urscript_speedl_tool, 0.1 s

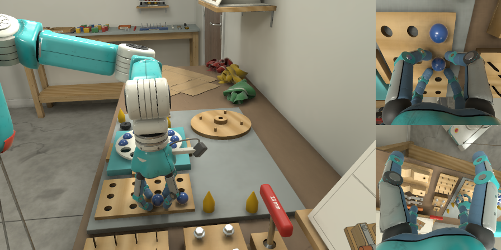R -270 104 202, 0 100 0, 40 0 92, 126, tips 0 -73 123, 72 0 123, 0 72 123, -72 0 123. L -69 390 453, 1 100 0, 78 -1 -63, 33, tips 0 23 123, 23 0 123, 0 -23 123, -23 0 123. Base. Camera 425, -1 45 89, 100 2 0

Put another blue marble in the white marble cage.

speedl(in_tool([0.000, 0.000, 0.000, 0.00, 0.00, 0.00]), a=5) # right
rq_move(0) # right
set_thumb([0.000, 0.000, 0.000]) # right
set_index([0.000, 0.000, 0.000]) # right
set_middle([0.000, 0.000, 0.000]) # right
set_ring([0.000, 0.000, 0.000]) # right
speedl(in_tool([0.000, 0.000, 0.000, 0.00, 0.00, 0.00]), a=5) # left
rq_move(198) # left
set_thumb([0.000, -0.031, 0.000]) # left
set_index([-0.041, 0.000, 0.001]) # left
set_middle([0.000, 0.034, 0.001]) # left
set_ring([0.031, 0.000, 0.001]) # left
set_base([0.000, 0.000, 0.00])
